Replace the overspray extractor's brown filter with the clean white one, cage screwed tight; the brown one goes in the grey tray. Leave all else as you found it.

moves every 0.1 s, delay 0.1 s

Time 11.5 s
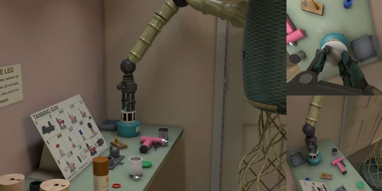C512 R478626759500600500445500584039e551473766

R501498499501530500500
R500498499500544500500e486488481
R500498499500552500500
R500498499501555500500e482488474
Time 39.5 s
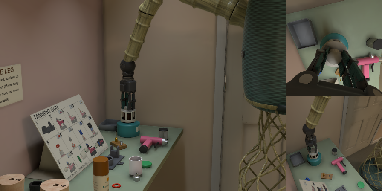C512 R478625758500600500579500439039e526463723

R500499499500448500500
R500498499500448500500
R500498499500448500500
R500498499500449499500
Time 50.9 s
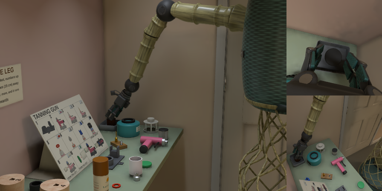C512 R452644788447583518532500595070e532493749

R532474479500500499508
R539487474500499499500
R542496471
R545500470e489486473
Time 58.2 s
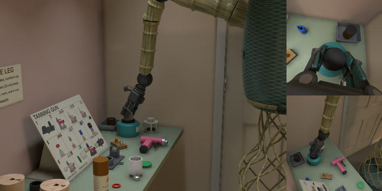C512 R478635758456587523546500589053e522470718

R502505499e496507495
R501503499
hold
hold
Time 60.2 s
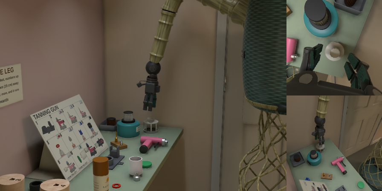C512 R509632772495600501523500597076e552461761

R502511500498497495500
hold
R501498499
hold
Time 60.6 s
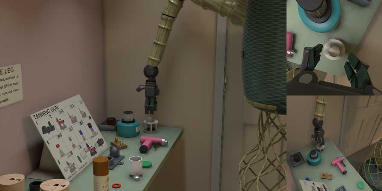C512 R510634773500600500521500598076e553465763

hold
hold
R499500499
R499500499
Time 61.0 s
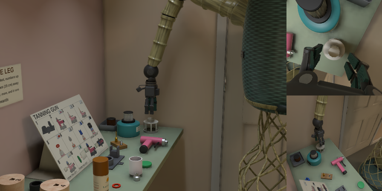C512 R510635773500600500521500598076e553465763

hold
hold
R500507499501500500494
R501514499
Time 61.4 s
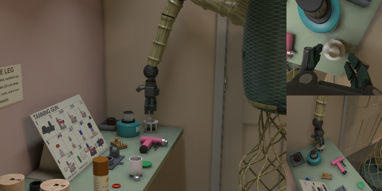C512 R510636773500600500521500598072e551466763

R501518499
R500519499500500500494
R501517499
R501513500500500500466
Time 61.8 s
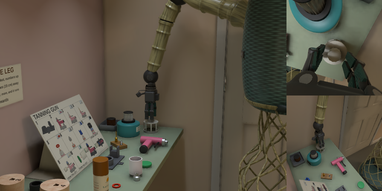C512 R510644772500600500521500598064e548473763

R500507499
hold
hold
hold
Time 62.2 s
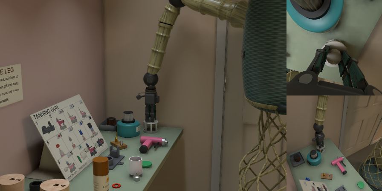C512 R510646772500600500521500598039e548474763

R500491500
R500480500500499500500
R500466499500497500500
R500457499500496500500
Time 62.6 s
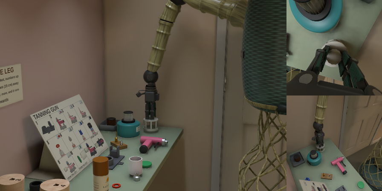C512 R510641773500600500520500598039e549471763

R500451498500495500500
R500450499500495499500e525462502
R495451497500495499500e525465501
R489455495500495499500e519470497
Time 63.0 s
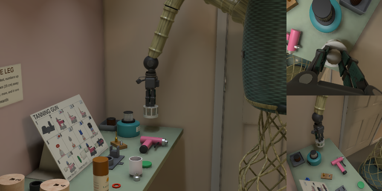C512 R509620772500600500513500599039e558455763

R475466489500495500500e505482492
R462479483500495500500e491495489
R455491480500494500500e481506487
R455498480500494500500e479512488
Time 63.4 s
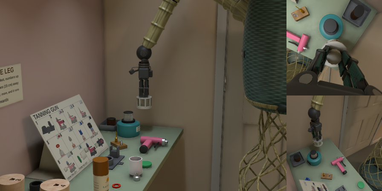C512 R498607767500600500505500600039e561447760

R457500481500495500500e479514489
R462500483500496501500e481513490
R472503487500496501500e485512493
R484507492500495501500e491511498
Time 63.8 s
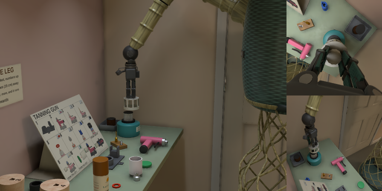C512 R480608759500600500497500600039e552452754

R493506496500488501500e498509504
R498501499500478500500e506507511
R501499500500470500500
R501499499499466500500
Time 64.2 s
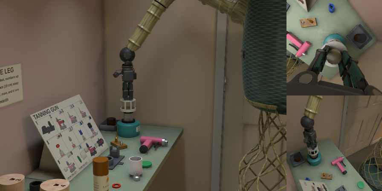C512 R477610758500600501474500596039e550456756

R501500500500471500500
R501500501500479500500
R500499499500488500500
hold
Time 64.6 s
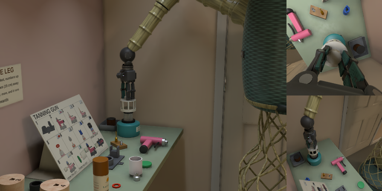C512 R477610758500600500438500579039e554460762

R501499499
hold
hold
hold
R501499500
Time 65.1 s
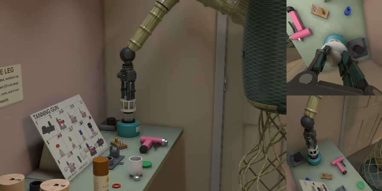C512 R478610758500600500438500578039e555459762

hold
R501498499
hold
hold
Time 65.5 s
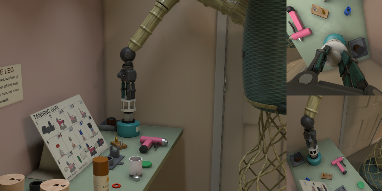C512 R478609758500600500438500579039e555459762

hold
R498509501499498499500
R496519502499495498500
R495524503498494497500
R495522503498493496500
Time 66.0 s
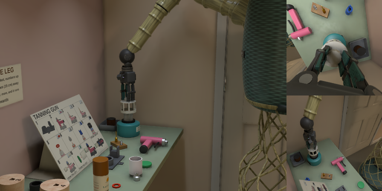C512 R477613758502600499435502576039e553464763

R497518501498493497500
R499514500498495498500
R500509499499497499500
R500505499
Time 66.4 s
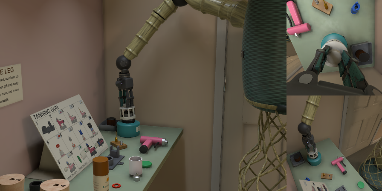C512 R475622759507600496429508570039e550473765

R501502498
R502501498
R503499498
R504499497500500501500
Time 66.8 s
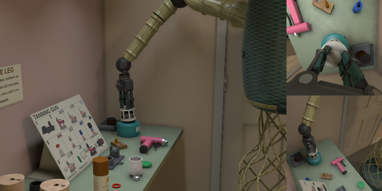C512 R476624759507600496428508569039e550474765

R504500497501500502500
R505500497502500503500
R504500497502500503500
R503501497502500503500
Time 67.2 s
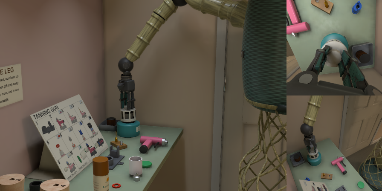C512 R477624759503600498428503569039e550472764

R502502498
R501502499
hold
hold
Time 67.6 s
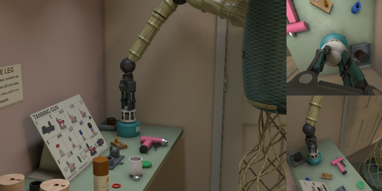C512 R477625758500600500428500569039e549471763

hold
R501502499500507500500
R500503499500516500500e496500496
R500503499500530500500
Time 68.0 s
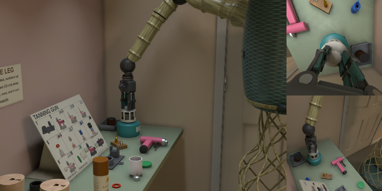C512 R477625758500600500431500572039e549470762

R501504499500543500500
R501504499500551500500
R501504499500554500500
R501504499500554500500
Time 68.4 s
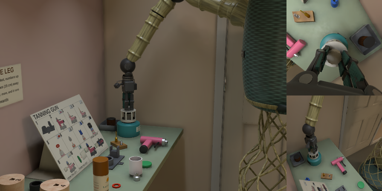C512 R477625758500600500491500600039e542466753

R501504499500554500500
R501504498500555500500e483497475
R500504498500555500500
R500504498500555500500
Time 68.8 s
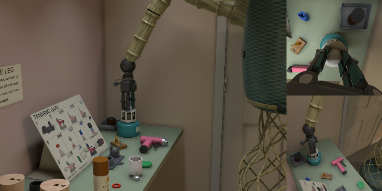C512 R478625759500600500565500576039e536463742

R500504498500556500500
R500504498500556500500
R500504498500555500500
R500504498500555500500
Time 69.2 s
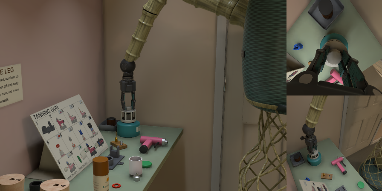C512 R478625759500600500600500504039e529463730

R500504498500554500500
R500504498500555500500e486506474
R499504498501556500500e486507473
R499504498501555500500e485510471
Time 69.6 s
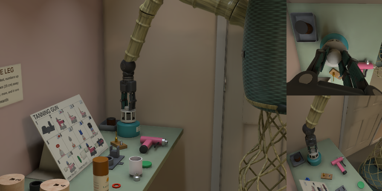C512 R478625759500600499572500431039e524464720

R499504499500555500500
R499504499500554500500
R499504499500555500500
R499504499500555499500
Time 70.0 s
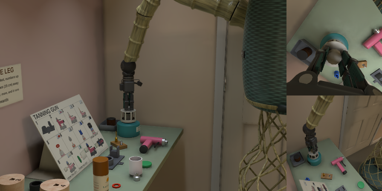C512 R478625758499600499510500401039e520466710

R499504499500554499500
R499504499500550500500
R499504500500541500500
R499504500500525500500
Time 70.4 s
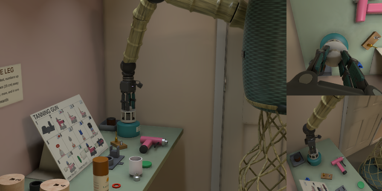C512 R478625758500600500437500422039e516472697

hold
hold
hold
R500500500500494500515
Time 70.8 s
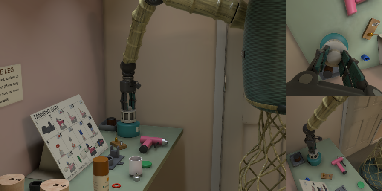C512 R478626758500600500422500438039e514474694

R500496500500485500500
R500495500500471500500
R500497499500459500500
R500499499500451500500
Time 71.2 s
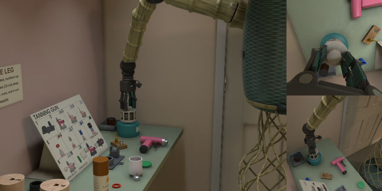C512 R478625758500600500445500416054e517469699

R500499500500448500500
R500500500500447500500
R500499500500447500500
R501499500500447500500
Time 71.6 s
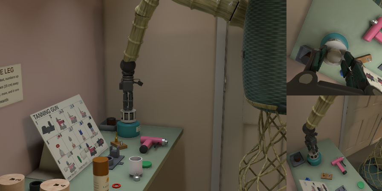C512 R478624758500600500510500400054e520466708

R500499499500447500500e513493530
R500500499500448500500
R500500500500448500500
R500500500500448500500
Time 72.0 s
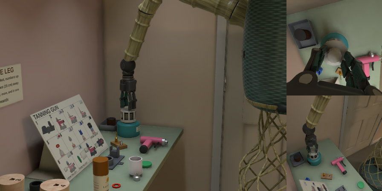C512 R478624758500600500583500445054e526462723

R500499499500447500500
R500499499500447500500e514499527
R500499499500448500500
R500500500500448500500
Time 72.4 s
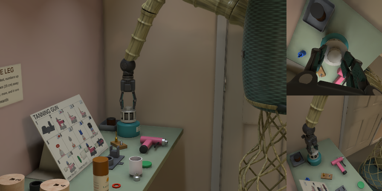C512 R478624758500600500599500511054e531462732

R500501500500447500500e515503526
R500500500500448500500
R501500499500448500500e516505527
R501500499500448500500
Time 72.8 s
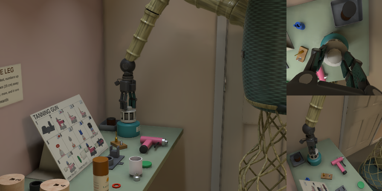C512 R477625758500600500562500578054e537463743

R500500499500448500500
R499500499500447500500e517510526
R500501499500447500500
R501501500500448500500
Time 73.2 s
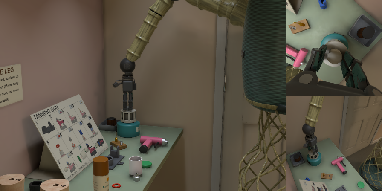C512 R477625758500600500488500599054e543466754

R500500499500449500500e517514525
R500500499500453500500
R501501500500460501500
R500500499500477501500
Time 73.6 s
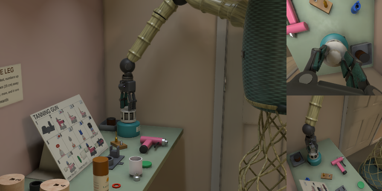C512 R477625758501600500423500564054e550472764

R500499499500492500500
R500499499
hold
R500500499500502500475
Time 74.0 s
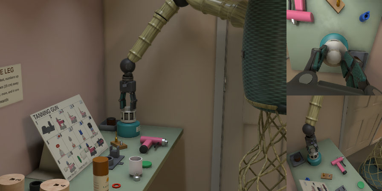C512 R477625758500600500411500546054e552473767

R501500500500507500500
R501500500500514500500
R500500499500529500500
R500500499500542500500
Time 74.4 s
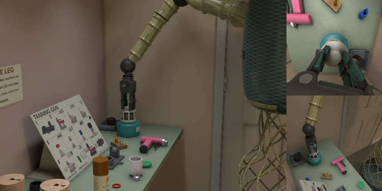C512 R478625758500600500420500559039e550471764

R500500499500549500500e485490480
R500501499500552500500
R500501499500553500500
R500501499500553500500
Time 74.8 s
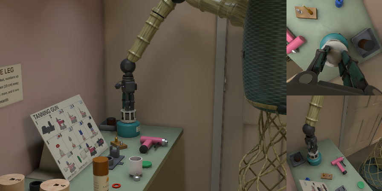C512 R478625758500600500471500596039e545468757

R500502499500553500500
R500502499500553500500
R500502499500552500500e485498478
R500503499500553500500
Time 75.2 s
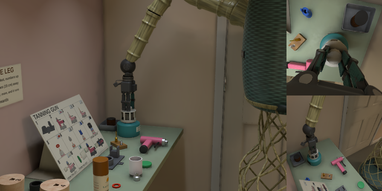C512 R478626758500600500547500588039e538464745

R500503499500553500500
R500503499500553500500
R500503499500552500500
R501503499500553500500
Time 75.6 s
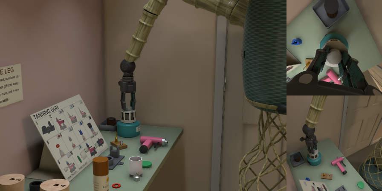C512 R478626758500600500598500519039e530463732

R500503499500553500500
R500503499500553500500
R500503499500553500500
R500503499500553500500e488505475
